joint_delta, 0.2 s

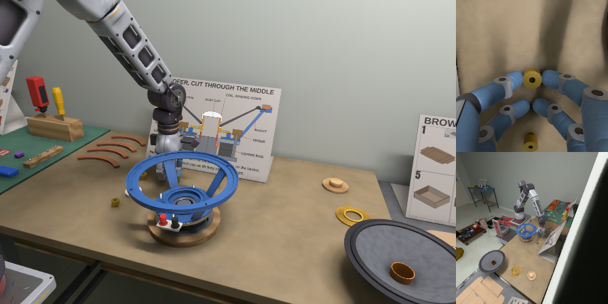R joints 21 32 110 0 38 149, 792 -189 22, 0 1 -100, -99 -16 0, 19, tips 19 -17 147, 18 18 147, -18 8 147, -18 -11 147. Torso joints 330. Base. Camera 108 -533 488, 87 21 -45, 26 -96 5

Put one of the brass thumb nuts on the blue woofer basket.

R500500500500500500498t500501500i500499500m500496500r500506500 B500500500
